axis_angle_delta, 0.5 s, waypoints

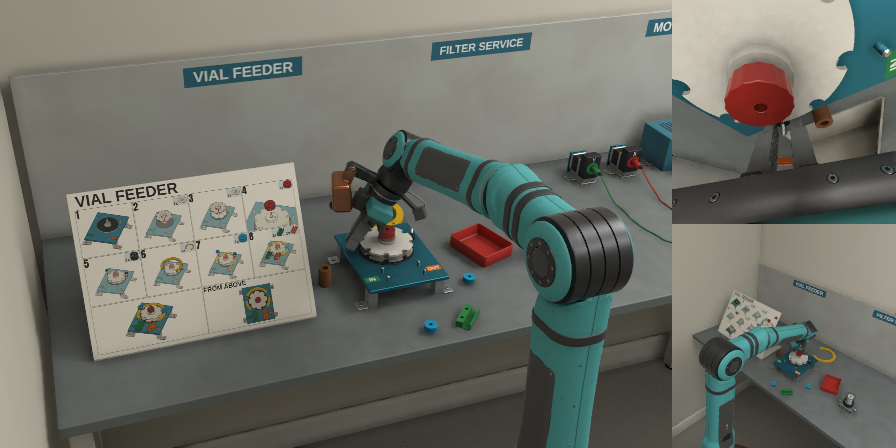R 628 -243 73, 36 30 -88, -63 77 0, 15. Camera -206 934 1012, 51 -68 -53, -79 -61 2

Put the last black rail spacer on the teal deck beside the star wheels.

position: 0.0 0.0 -0.6; gripper: 2.5
